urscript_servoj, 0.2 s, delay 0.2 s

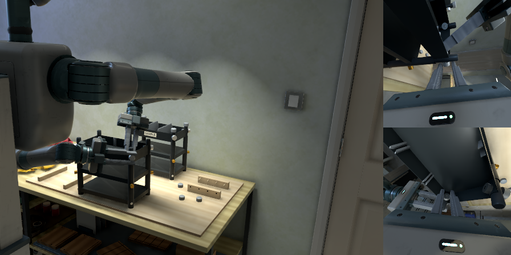R joints 86 17 -105 92 111 -95 22, 467 -83 1028, -50 -23 -83, 72 -64 -26, 19. L joints 21 22 -82 128 -39 -56 150, 427 -128 1028, 74 -65 -17, 13 -12 98, 29. Torso joints 867. Base. Camera -626 -879 1511, 87 41 -26, 44 -90 5
servoj([1.4972, 0.2883, -1.8386, 1.6083, 1.9374, -1.6580, 0.3767]) # right
rq_move(217) # right
servoj([0.3627, 0.3808, -1.4349, 2.2378, -0.6879, -0.9741, 2.6189]) # left
rq_move(197) # left
set_torso([0.867])
set_base([0.000, 0.000, 0.0000])

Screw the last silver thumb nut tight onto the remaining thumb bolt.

servoj([1.4978, 0.2877, -1.8398, 1.6057, 1.9336, -1.6599, 0.3723]) # right
rq_move(255) # right
servoj([0.3635, 0.3789, -1.4327, 2.2296, -0.6868, -0.9701, 2.6215]) # left
set_base([0.000, 0.000, 0.0001])
